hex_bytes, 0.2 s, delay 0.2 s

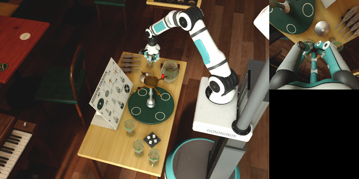R 61 1345 1344, 0 100 1, 34 0 94, 13, tips 0 -13 146, 13 -4 146, 8 12 146, -9 12 146, -14 -4 146. Base. Camera 1609, -4 78 62, 100 5 0

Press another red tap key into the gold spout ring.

83A5CA6DC7FA7FA7E6FFF800800800800800800800800800800800800800800800800800800
